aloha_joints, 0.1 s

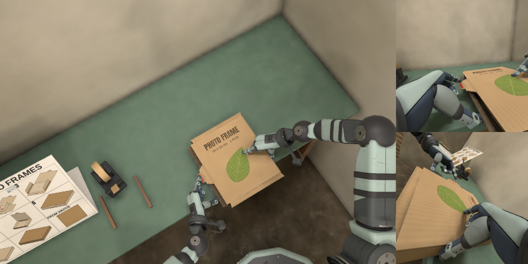R joints 125 39 -6 102 -33 -14 -68, 487 -256 816, 0 25 -97, 72 68 17, 62, tips 12 -11 103, 13 91 103, 6 36 62, -8 34 55. L joints 83 27 46 107 -37 38 -49, 504 -41 818, 21 -78 -59, -95 -3 -30, 56, tips 13 6 102, 13 -89 104, 5 -37 62, -8 -33 56. Torso joints 672. Base. Camera 263 91 2099, 31 -17 -93, -62 -78 -6
[1.448, 0.473, 0.804, 1.860, -0.646, 0.666, -0.852, 0.70, 0.013, 0.006, 0.102, 0.013, -0.089, 0.104, 0.005, -0.037, 0.062, -0.008, -0.033, 0.056, 2.181, 0.676, -0.098, 1.777, -0.576, -0.237, -1.191, 0.77, 0.012, -0.011, 0.103, 0.013, 0.091, 0.103, 0.006, 0.036, 0.062, -0.008, 0.034, 0.055, 0.672, 0.000, 0.000, 0.000]

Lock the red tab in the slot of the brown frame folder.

[1.499, 0.490, 0.826, 1.854, -0.457, 0.593, -0.657, 0.72, 0.013, 0.009, 0.103, 0.012, -0.089, 0.104, 0.005, -0.037, 0.062, -0.008, -0.034, 0.055, 2.172, 0.665, -0.093, 1.773, -0.566, -0.236, -1.184, 0.76, 0.013, -0.010, 0.103, 0.014, 0.093, 0.101, 0.006, 0.036, 0.062, -0.008, 0.034, 0.055, 0.671, 0.000, 0.000, 0.000]
